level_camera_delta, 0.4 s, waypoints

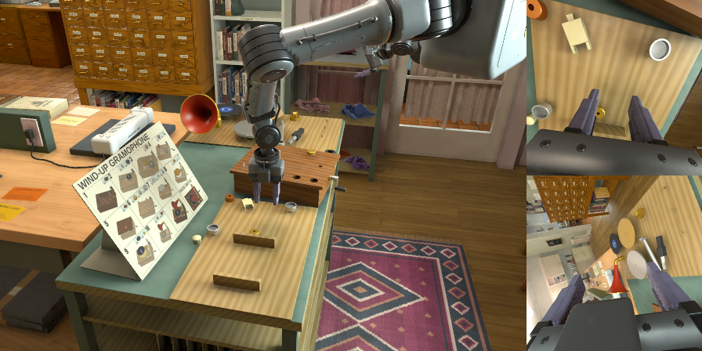R 330 454 1674, -63 47 61, 39 88 -27, 94. L 6 706 1131, 0 100 0, 98 0 -20, 44. Base. Camera 798, 0 49 87, 100 1 0

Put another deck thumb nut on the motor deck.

R500500500 L465525435500483501500 B500500500
